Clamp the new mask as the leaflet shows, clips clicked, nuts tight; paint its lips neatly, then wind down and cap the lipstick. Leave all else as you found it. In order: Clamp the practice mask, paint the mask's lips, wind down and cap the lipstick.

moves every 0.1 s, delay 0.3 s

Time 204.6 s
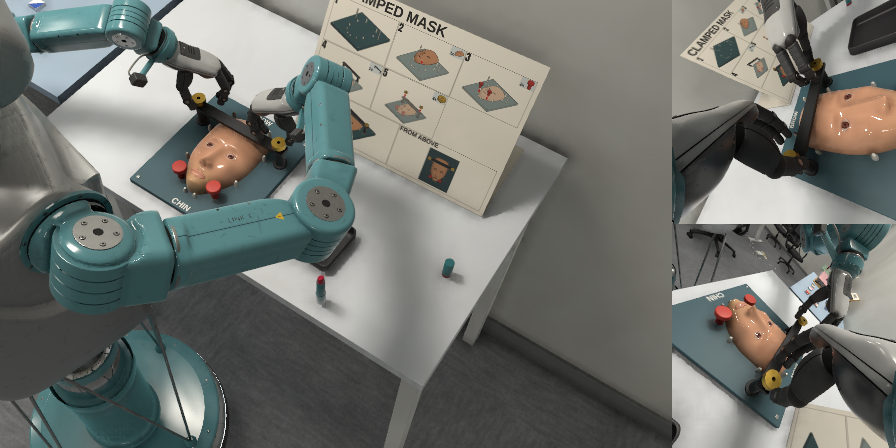C558 R475772463501600500416501554040t507518624i524573625m506573625e495719383 L442773488500600500402500480040t524481625i524427625m506427625e349743497

R486501510t506508500 L517499503t492491499
R492501515t502511500 L516499496t496488499
R500500516t498512499 L512499489t501488499
R507500515t495510499 L507500485t506489499e508502497
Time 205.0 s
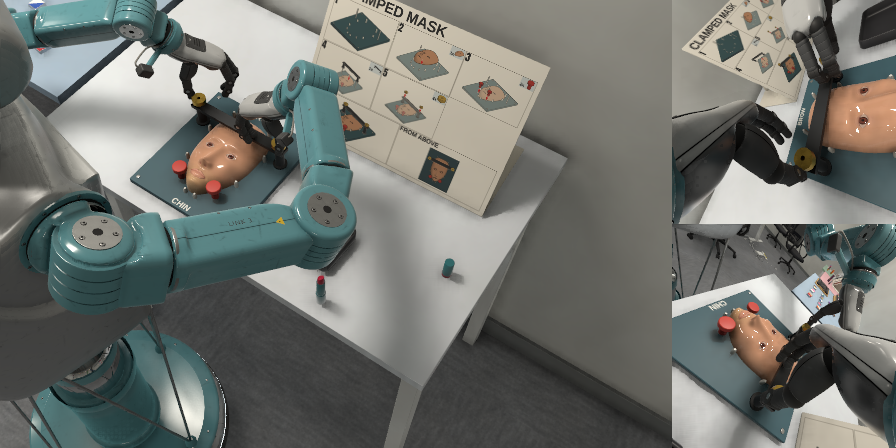C558 R470772462501600500416501554048t518510625i524573625m506573625e495720381 L445773493499600500402499480048t513490625i524427625m506427625e351742498

R514500511t493505499 L500500483t509493500e502502498
R518501504t491499500 L493501484t510499501e496503498
R517501496t490495501 L487502489t510505502
R515501490t492490502 L484503496t508509502
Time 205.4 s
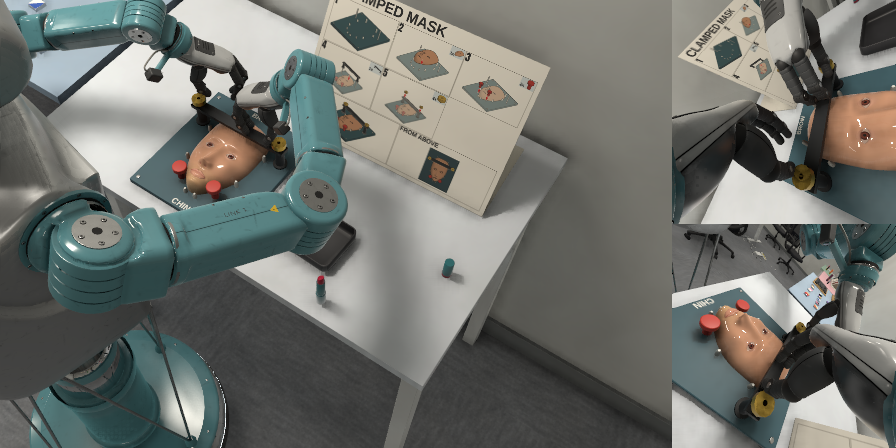C558 R470772468500600500416500554030t522528623i524573625m506573625e492719388 L448772489500600501402500480029t508471622i524427625m506427625e355742497

R509501485t496488502 L484503505t504513503
R502502483t500487502 L487502512t499515503
R494502485t505489501 L494501516t495514502
R488501489t508494501 L500501518t493510501
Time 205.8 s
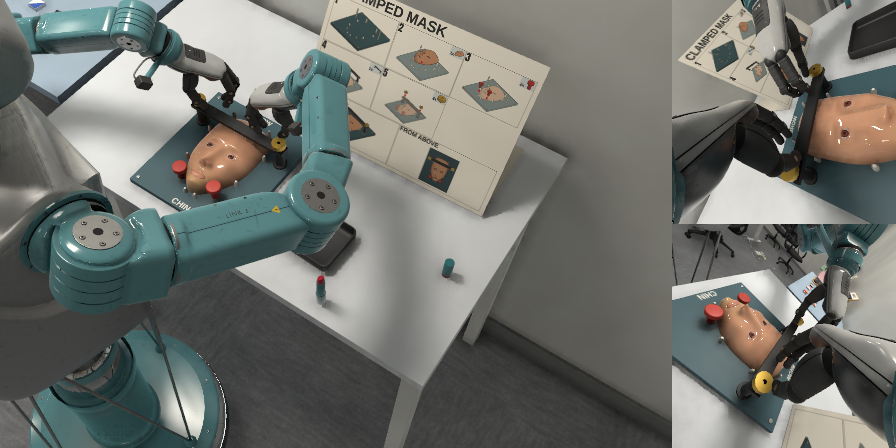C558 R475772466500600500416500554030t510528623i524573625m506573625e493719386 L444772486500600500402500480028t522469623i524427625m506427625e352743497

R485500496t508499500 L508500516t492504500
R484501503t508504500 L513500511t492498499
R488501510t505507500 L516499503t492493499
R492500515t502511500 L516499496t495488499
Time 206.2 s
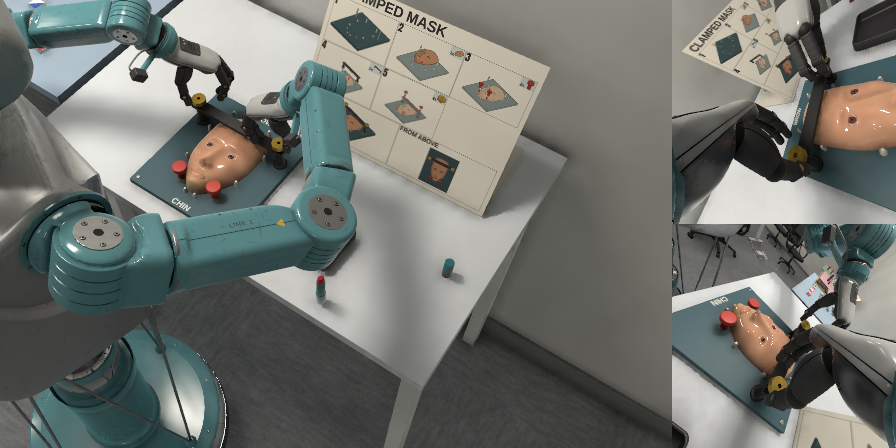C558 R473773461501600500416501554047t511511625i524573625m506573625e495720381 L442773492500600500402500480047t521489625i524427625m506427625e348741498

R499499517t498514499e494495516 L513500489t500486499
R505499517t495518499 L508500485t506485500
R512499514t492519499 L501500482t511488500
R515499510t486521499 L493501483499499500500t512494501
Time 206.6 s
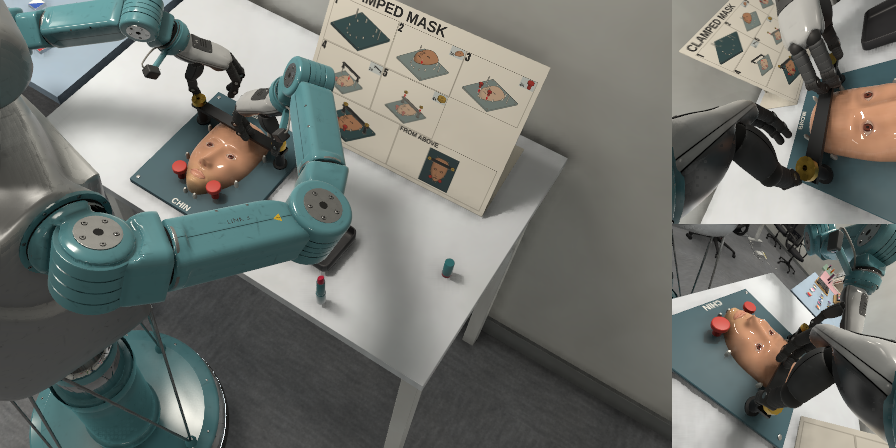C558 R468773464501600499416501554051t525507625i524573625m506573625e494721383 L447773493500600501402500480047t505489624i524427625m506427625e353741498

R516499504t481520499 L487502491t512502502
R515499499t477517499 L484503500t508506502
R511499495t474513499 L485503508t505510502
R507499493t472508499 L488502512t500512502
